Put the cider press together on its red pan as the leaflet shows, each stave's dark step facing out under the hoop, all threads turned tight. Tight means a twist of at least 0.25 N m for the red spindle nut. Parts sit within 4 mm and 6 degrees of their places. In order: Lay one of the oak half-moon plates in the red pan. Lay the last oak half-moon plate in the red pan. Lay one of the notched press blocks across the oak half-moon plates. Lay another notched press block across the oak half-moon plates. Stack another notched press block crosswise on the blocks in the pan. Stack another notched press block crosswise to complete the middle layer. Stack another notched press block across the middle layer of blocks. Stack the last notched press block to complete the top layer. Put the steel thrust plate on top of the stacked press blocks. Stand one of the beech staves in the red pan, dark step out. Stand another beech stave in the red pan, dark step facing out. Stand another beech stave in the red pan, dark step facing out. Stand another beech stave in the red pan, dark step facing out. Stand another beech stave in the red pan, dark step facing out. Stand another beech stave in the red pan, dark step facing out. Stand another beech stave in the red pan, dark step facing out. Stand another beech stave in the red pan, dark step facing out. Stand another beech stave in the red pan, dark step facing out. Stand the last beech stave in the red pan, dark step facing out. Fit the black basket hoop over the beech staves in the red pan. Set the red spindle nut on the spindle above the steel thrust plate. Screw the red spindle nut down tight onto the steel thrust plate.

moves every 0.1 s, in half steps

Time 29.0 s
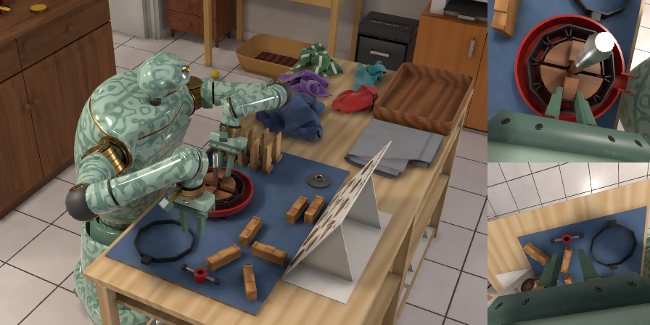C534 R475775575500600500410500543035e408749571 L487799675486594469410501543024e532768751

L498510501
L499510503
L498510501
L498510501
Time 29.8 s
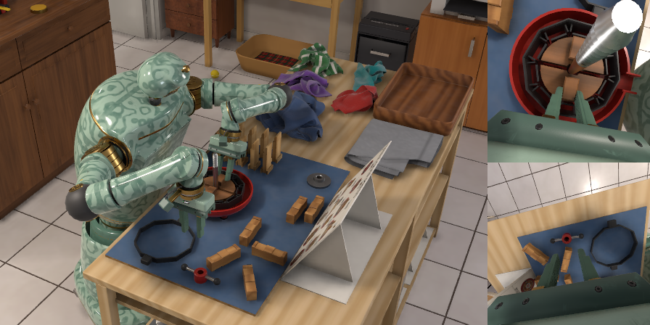C534 R475775575500600500410500543035e407749571 L487803675486594468410501543024e532771752

L500502500502500499511
hold
hold
hold
L498492501
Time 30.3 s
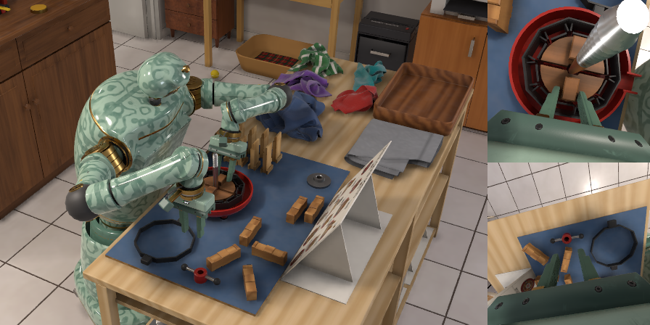C534 R475775575500600500410500543035e408749571 L487803675486594469410501543035e532770751

L500478500
L500470500
L501476502
L511478506505494498500
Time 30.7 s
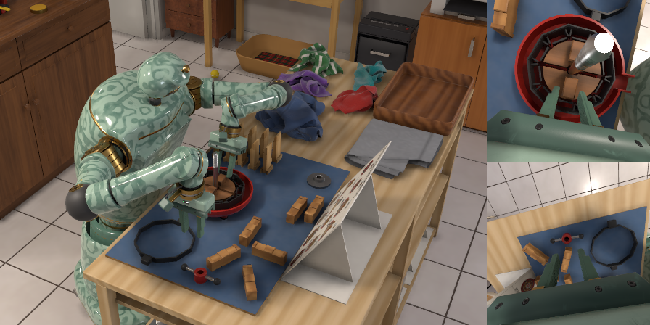C534 R474775575500600500410500543035e407749571 L487799675486594469410501543035e532767751

L533472512515482494500
L548474516523474492540
L555484522526470491540
L548492520525474491540
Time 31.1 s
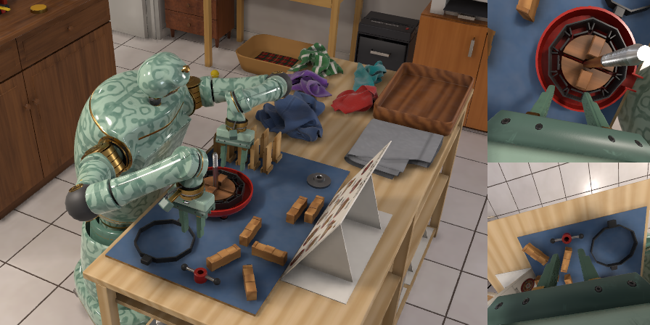C534 R475775575500600500410500543035e407749571 L496794678495598482404500528068e531758751

L532496514517482495540
L534498507514480498533
L550498504518468496500
L572496490516450497500
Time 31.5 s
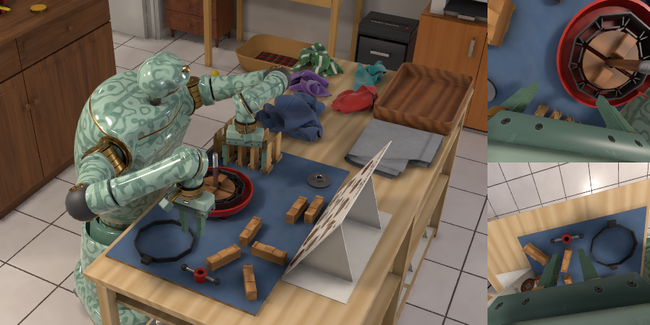C534 R475775575500600500410500543035e407749571 L506793680499600494400500509110e529753750

L589496465508430499500
L593496448499424498500
L578496444494434496500
L558496453490450493500
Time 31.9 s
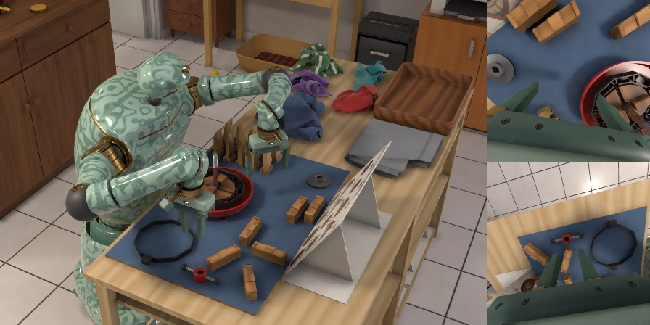C534 R475775575500600500410500543035e407749571 L524792671501600496408499460110e528752743

L532496468490468493500
L522498475493476494500
L527498471492476492500
L542502457489464490500
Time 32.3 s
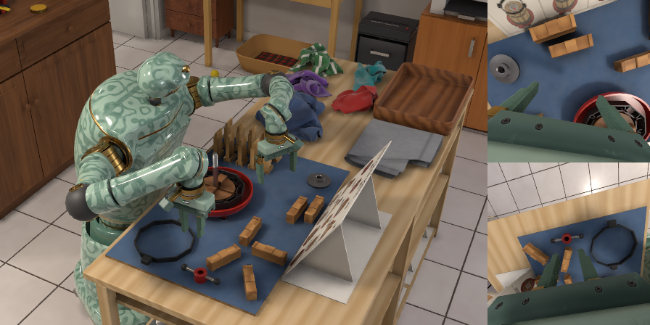C534 R475775575500600500410500543035e408749571 L531792664506599492419500441110e528753739

L561506440485446485500
L565520434486440482500
L555534445488450483500e491534449
L537538464493466488500
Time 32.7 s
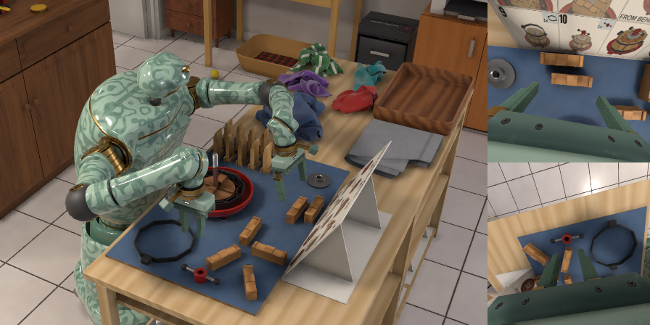C534 R475775575500600500410500543035e407749571 L543796651520597488448500414110e526757729

L517532484495484493500
L505524496
L500522500499500498500
L500518500
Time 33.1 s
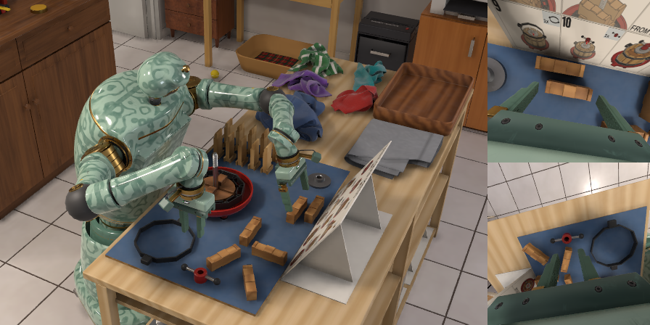C534 R475775575500600500410500543035e407749571 L546803649524596488455500411110e526762727

L498510501500500500500
hold
hold
L498498501
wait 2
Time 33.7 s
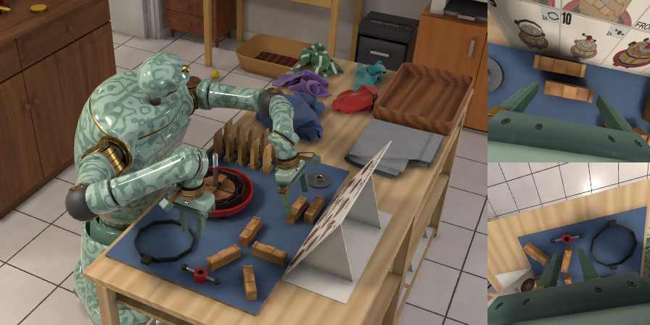C534 R475775575500600500410500543035e407749571 L546804649524596488455500411110e526763727

L499514498
L499532494500498500500
L498540496
L499536498
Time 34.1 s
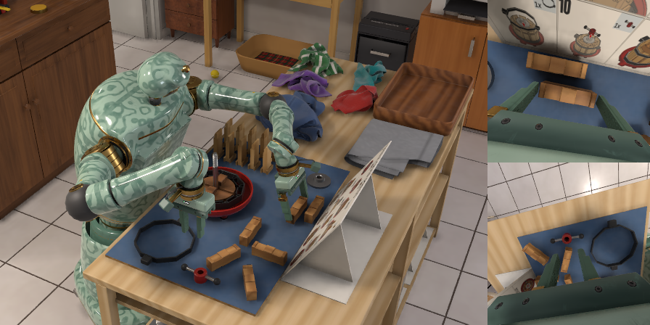C534 R475775575500600500410500543035e407749571 L546811648524597489456500410110e526766726

L498522501
L498506501499500498460
L498498501499500498460
L499498503500500500460
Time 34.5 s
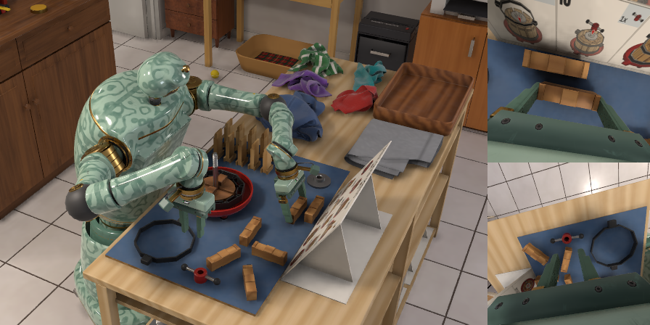C534 R475775575500600500410500543035e407749571 L546813648524596488456500410099e526768726

L501498502500500500490
R501500502500502500540 L500496500500500500490
R511506500500510500540 L500492500500500500490
R525516498498522501540 L498484501
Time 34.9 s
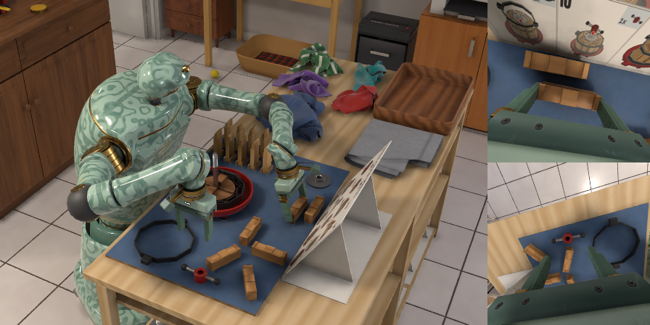C534 R476776574500600500412500548077e408749571 L546812648524596489456500410099e526767726

R549530496498538501539 L495468502
R569542494502554499500 L488450503
R587552494509568490500 L467430510
R598558494515574478500 L442420517
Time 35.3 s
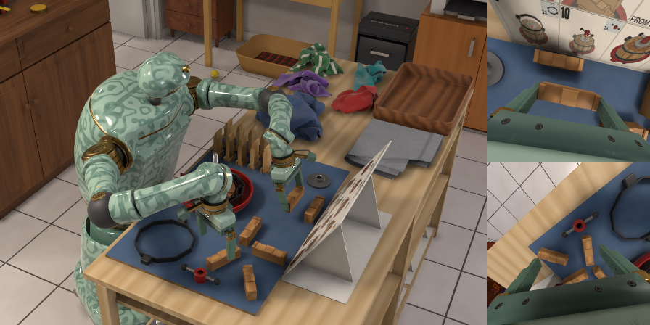C534 R492786573504600503440500580110e420755572 L541800650524596488456500410099e526761727

R597556497521570464500 L418420523
R590550496523564453500 L402422526501498502500
R569546494517550453500 L395426529
R549544496510534463500 L391426530
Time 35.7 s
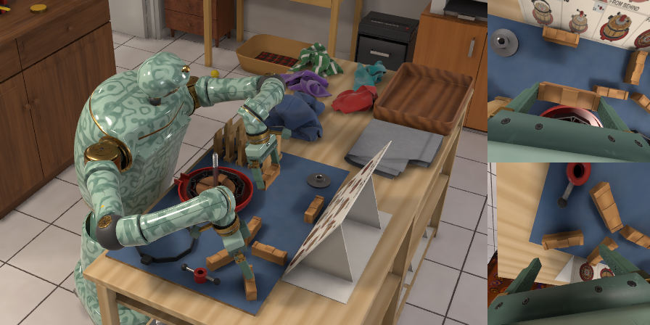C534 R510798572535593509478499598110e423772571 L520784655524596488456500410099e525750730

R526532499504518479500 L391426530e481450497
R508520499500506491500 L393428530501500502500e477454488
R502518499 L393428530
R500518500 L393426530
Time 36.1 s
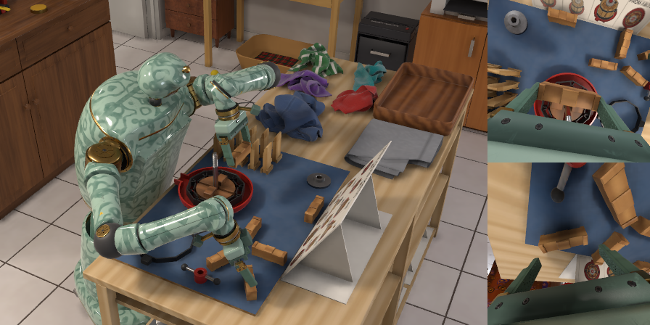C534 R512804572541591508483499599110e421779571 L498769662524596488456500410099e520739729

R498512501 L397428528
L405436527501498502500
L418460523
L438488518
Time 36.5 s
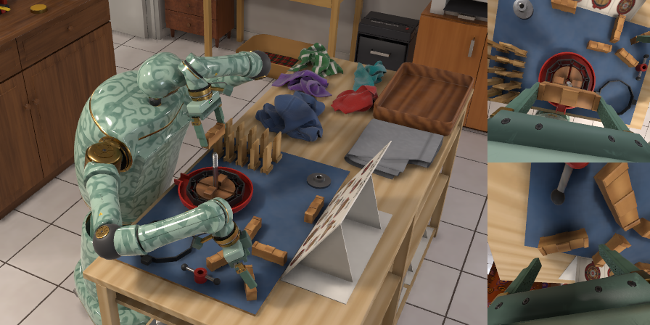C534 R512805572541591508483500599110e421780571 L479758667524596489457500410099e512728725

L461528511
L478564505
Re500498500 L490596502e531574471
L495616502e533590470
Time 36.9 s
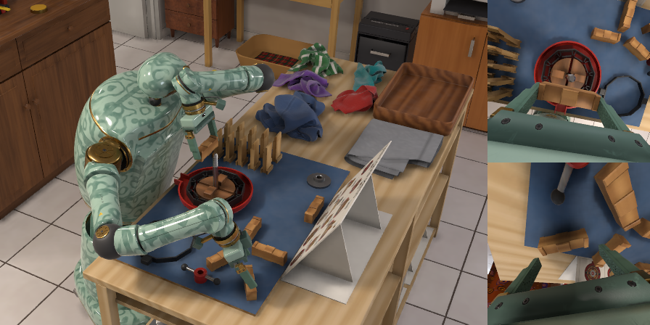C534 R512805572541591508483500599110e421780571 L476774668524596489457500410099e515737720

L496616502
L497602503
L497576503498502501500
L496550502
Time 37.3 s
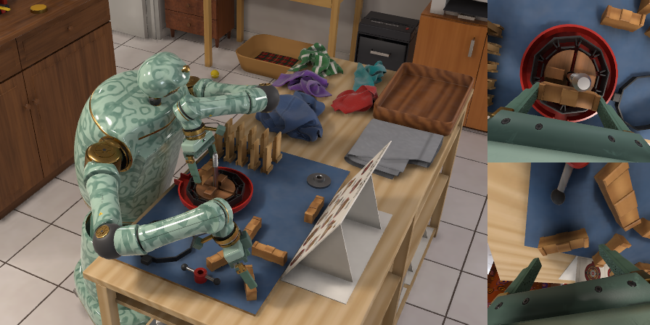C534 R512805572541591508483500599110e421780571 L475794668524596488457500410099e519753717

L498522501500500500500
L498506501
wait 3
L500500500
L502504499
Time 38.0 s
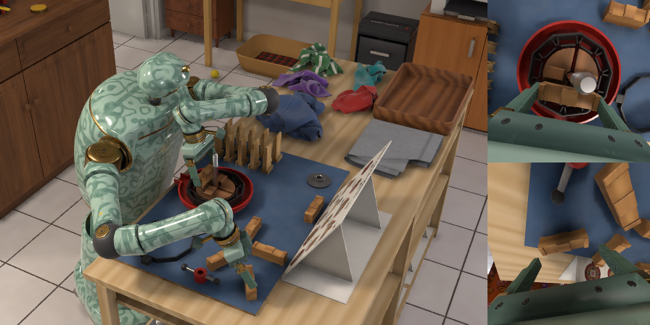C534 R512805572541591508483500599110e421780571 L475796668524596489457500410099e520755716

L505508498
L506508499
L504508500
L500510500
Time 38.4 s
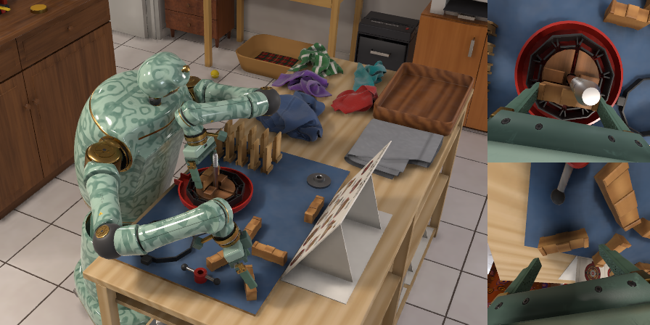C534 R512805572541591508483500599110e421780571 L477798668524596489457500410099e520757717

L498510501
L498510501
L500510500
L498506501
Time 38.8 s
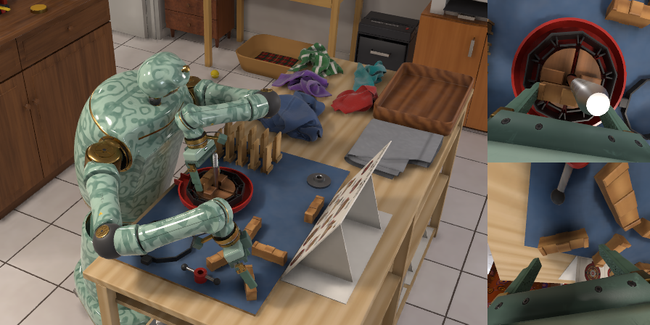C534 R512805572541591508483500599110e421780571 L477801667524596489457500410099e521758717

L498502501
hold
hold
R499516494502502499500
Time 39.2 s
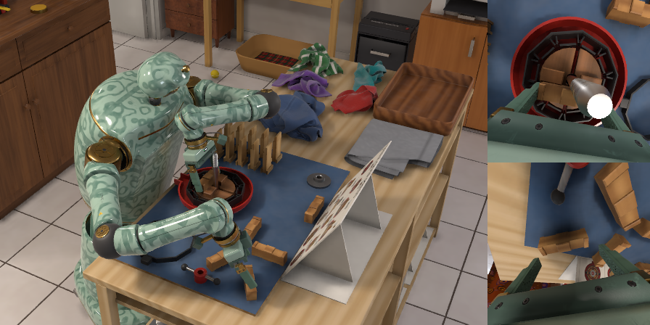C534 R512805572541591508483500599110e421780571 L477801668524596489457500410099e521758717

R501532488502504499500 L498500501498500501500
R502540490
R501538497
R498524501
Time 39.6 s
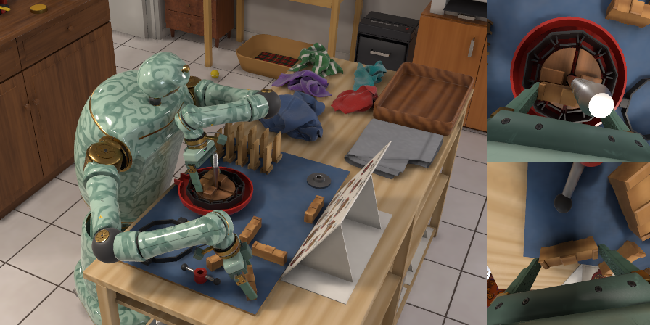C534 R512813570542591508485499599110e420784571 L477801668524596488457500410099e521758717

R498508501500500500460 L500500500500500500511
R499498503500500500460
R499498503500500500460
R498498501500500500490
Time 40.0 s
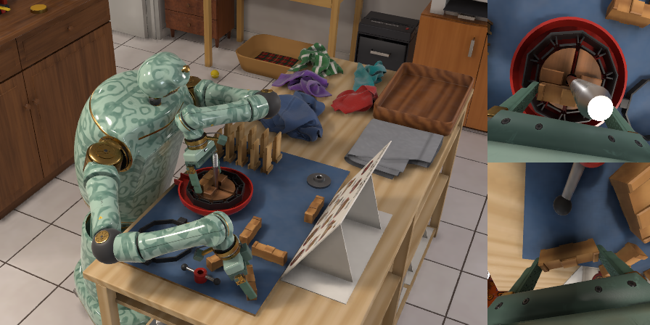C534 R512814571542591508485499599099e420784571 L477801667524596488457500410110e521758717

R498498501500500500490 L499496503
R500498500500500500490 L498482501
L498468501
L498464501
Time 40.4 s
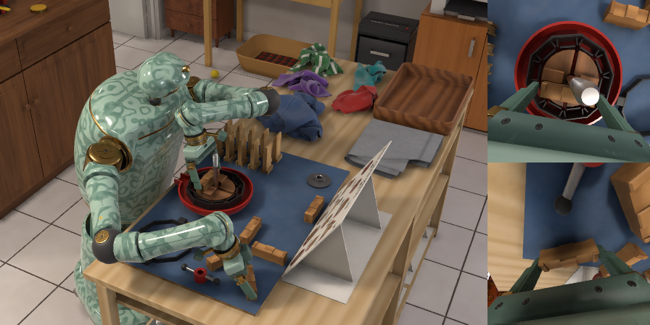C534 R512814570541591508485499599099e420784571 L477797668524596488457500410110e520756717

L500468500
L502470499
R498496501 L509468496
R498492501 L531460486501498502500
